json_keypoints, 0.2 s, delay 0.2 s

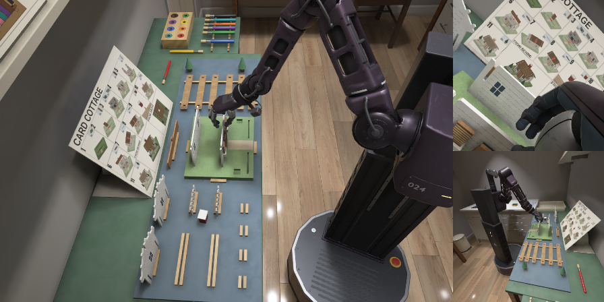R 53 -570 133, 4 -10 -99, 37 -92 11, 15, tips 12 26 104, 20 53 105, 5 53 105, -8 34 55, -18 32 50. Base. Camera 639 -241 877, -53 -29 -80, -43 90 -5
{"arm": {"points": [48.4, -558.0, 252.3, 46.8, -554.4, 131.1, 59.6, -586.3, 134.9], "thumb": [12.4, 25.9, 104.0], "index": [20.3, 53.1, 105.5], "middle": [5.0, 53.0, 105.1], "ring": [-7.9, 33.6, 55.4], "little": [-18.1, 32.5, 49.8]}, "base": [0.0, 0.0, 0.000]}

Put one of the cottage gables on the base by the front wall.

{"arm": {"points": [47.7, -558.0, 280.8, 46.0, -554.2, 159.6, 59.0, -586.5, 163.5], "thumb": [12.5, 25.1, 104.1], "index": [20.1, 53.8, 105.5], "middle": [4.7, 52.8, 105.3], "ring": [-8.0, 33.7, 55.0], "little": [-17.9, 32.9, 49.6]}, "base": [0.0, 0.1, 0.000]}
